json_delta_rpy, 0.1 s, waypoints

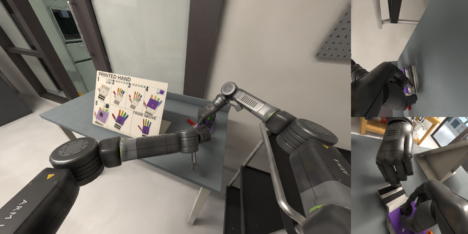R 560 -300 36, 0 0 -100, 1 100 0, 17, tips 15 22 124, 15 66 126, 6 43 74, -10 40 66, -22 39 60. L 510 -238 24, 72 -1 -69, 0 100 -1, 5, tips 15 -32 125, 15 -62 125, 6 -44 74, -10 -40 66, -21 -40 60. Base. Head -14 32. Camera 141 -24 472, 76 -20 -62, -24 -97 3

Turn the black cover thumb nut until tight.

{"right": {"position": {"x": 0.5, "y": -1.1, "z": -0.4}, "rotation": {"roll": -0.2, "pitch": 0.0, "yaw": -7.7}, "grip": 0.13, "thumb": {"thumb_x": 0.0, "thumb_y": 4.4, "thumb_z": 0.0}, "index": {"index_x": 0.0, "index_y": -3.1, "index_z": -0.3}, "middle": {"middle_x": -0.1, "middle_y": 0.0, "middle_z": -0.4}, "ring": {"ring_x": -0.1, "ring_y": 0.0, "ring_z": 0.0}, "little": {"little_x": 0.2, "little_y": -0.1, "little_z": 0.0}}, "left": {"position": {"x": -0.1, "y": 1.2, "z": -4.0}, "rotation": {"roll": 0.5, "pitch": 0.8, "yaw": 0.1}, "grip": 0.05, "thumb": {"thumb_x": 0.8, "thumb_y": -0.1, "thumb_z": 0.4}, "index": {"index_x": 0.8, "index_y": 0.6, "index_z": 0.0}, "middle": {"middle_x": -0.1, "middle_y": 0.6, "middle_z": -0.4}, "ring": {"ring_x": 0.7, "ring_y": -0.1, "ring_z": 0.1}, "little": {"little_x": -0.1, "little_y": 0.0, "little_z": -0.1}}, "base": {"forward": -0.4, "left": 0.3, "turn_left": 0.0}, "head": {"pan": 0.4, "tilt": -0.2}}
